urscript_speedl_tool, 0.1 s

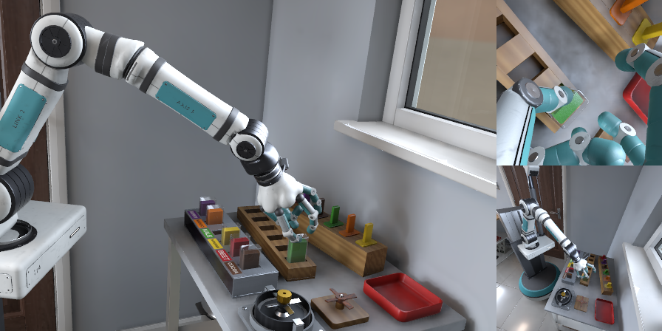R 152 444 976, 52 83 19, 34 0 -94, 38, tips 0 -24 147, 63 -21 147, 17 23 146, -17 23 147, 20 7 93. Base. Camera 559, 2 30 95, 100 -8 0

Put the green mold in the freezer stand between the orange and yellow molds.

speedl(in_tool([-0.043, -0.003, 0.071, 0.00, 0.00, 0.00]), a=5)
rq_move(194)
set_thumb([0.000, 0.000, 0.000])
set_index([0.000, 0.000, 0.000])
set_middle([0.000, 0.000, 0.000])
set_ring([0.000, 0.000, 0.000])
set_little([0.000, 0.000, 0.000])
set_base([0.000, 0.000, 0.00])
